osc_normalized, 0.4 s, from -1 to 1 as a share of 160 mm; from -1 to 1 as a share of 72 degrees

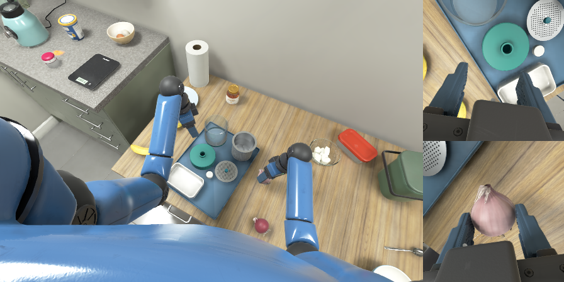R 442 -128 84, -10 26 -96, 58 -77 -27, 56. L 522 212 213, 4 -22 -97, -85 -52 9, 65. Base. Camera 95 18 917, 48 13 -87, 26 -97 0

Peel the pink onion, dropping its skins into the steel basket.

[0.080, 0.066, 0.333, 0.121, -0.155, 0.058, 0.66, 0.094, -0.274, 0.009, -0.034, -0.008, -0.182, -0.28, 0.000, 0.000, 0.000]
